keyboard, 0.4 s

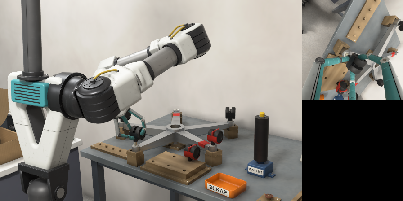R -86 603 1613, 34 84 43, 53 -55 65, 32, tips 0 -17 197, 22 12 199, -23 13 199. Base. Camera 727, -1 28 96, 100 4 0

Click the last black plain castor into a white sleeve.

> f9 x15
